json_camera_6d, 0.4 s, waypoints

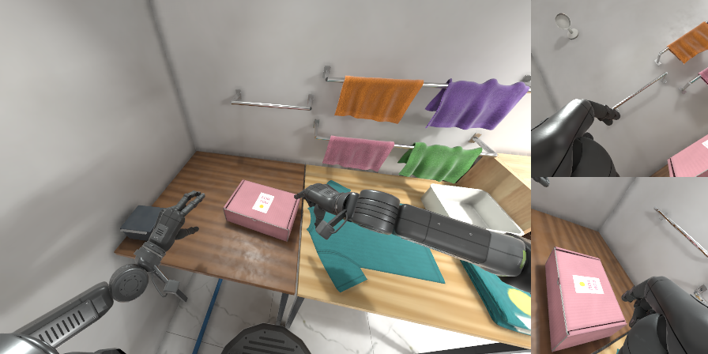R 124 102 557, -13 56 82, -48 -76 44, 70, tips 15 -12 123, 15 102 125, 6 44 74, -10 40 66, -22 40 59. L -211 111 571, 36 -19 92, -20 94 27, 96, tips 15 12 123, 23 -106 124, 6 -106 125, -10 -40 66, -22 -39 59. Base. Head 8 42. Camera 1427, 0 -73 -68
{"right": {"position": [0.124, 0.102, 0.557], "rotation": [-0.870, 0.334, -0.363, -0.476, -0.759, 0.444], "gripper": 0.070, "thumb": [0.015, -0.012, 0.123], "index": [0.015, 0.102, 0.125], "middle": [0.006, 0.044, 0.074], "ring": [-0.010, 0.040, 0.066], "little": [-0.022, 0.040, 0.059]}, "left": {"position": [-0.211, 0.111, 0.571], "rotation": [0.912, 0.280, -0.300, -0.200, 0.942, 0.269], "gripper": 0.096, "thumb": [0.015, 0.012, 0.123], "index": [0.023, -0.106, 0.124], "middle": [0.006, -0.106, 0.125], "ring": [-0.010, -0.040, 0.066], "little": [-0.022, -0.039, 0.059]}, "base": [0.000, 0.000, 0.000], "head": [0.140, 0.735]}

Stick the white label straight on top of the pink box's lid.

{"right": {"position": [0.138, 0.105, 0.549], "rotation": [-0.878, 0.321, -0.354, -0.460, -0.768, 0.446], "gripper": 0.070, "thumb": [0.015, -0.012, 0.123], "index": [0.015, 0.106, 0.123], "middle": [0.006, 0.044, 0.074], "ring": [-0.010, 0.040, 0.066], "little": [-0.021, 0.040, 0.059]}, "left": {"position": [-0.217, 0.111, 0.570], "rotation": [0.916, 0.276, -0.292, -0.195, 0.941, 0.276], "gripper": 0.096, "thumb": [0.015, 0.012, 0.123], "index": [0.024, -0.105, 0.124], "middle": [0.006, -0.107, 0.125], "ring": [-0.010, -0.040, 0.066], "little": [-0.021, -0.039, 0.059]}, "base": [0.000, 0.000, 0.000], "head": [0.141, 0.735]}
